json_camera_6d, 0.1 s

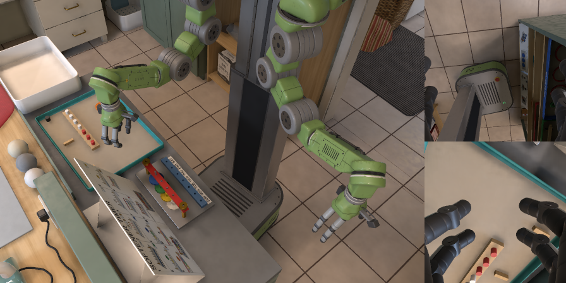R -325 -18 1322, -2 64 77, -30 73 -62, 49, tips 18 -32 146, 18 33 146, -18 31 147, -18 -31 147. L 375 239 1123, -2 63 78, -86 38 -34, 126, tips 18 74 147, 18 -74 147, -18 -74 147, -18 74 147. Base. Camera 1135, 2 -63 -77
{"right": {"position": [-0.325, -0.018, 1.322], "rotation": [0.955, 0.241, -0.175, -0.297, 0.729, -0.616], "gripper": 0.049, "thumb": [0.018, -0.032, 0.146], "index": [0.018, 0.033, 0.146], "middle": [-0.018, 0.031, 0.147], "ring": [-0.018, -0.031, 0.147]}, "left": {"position": [0.375, 0.239, 1.123], "rotation": [0.506, 0.676, -0.535, -0.862, 0.380, -0.336], "gripper": 0.126, "thumb": [0.018, 0.074, 0.147], "index": [0.018, -0.074, 0.147], "middle": [-0.018, -0.074, 0.147], "ring": [-0.018, 0.074, 0.147]}, "base": [0.000, 0.000, 0.000]}

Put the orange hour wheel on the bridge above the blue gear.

{"right": {"position": [-0.367, -0.055, 1.359], "rotation": [0.971, 0.200, -0.132, -0.238, 0.747, -0.621], "gripper": 0.049, "thumb": [0.018, -0.032, 0.146], "index": [0.018, 0.033, 0.146], "middle": [-0.018, 0.032, 0.147], "ring": [-0.018, -0.033, 0.146]}, "left": {"position": [0.375, 0.239, 1.123], "rotation": [0.506, 0.676, -0.535, -0.862, 0.381, -0.335], "gripper": 0.126, "thumb": [0.018, 0.074, 0.147], "index": [0.018, -0.074, 0.147], "middle": [-0.018, -0.074, 0.147], "ring": [-0.018, 0.074, 0.147]}, "base": [0.000, 0.000, 0.000]}
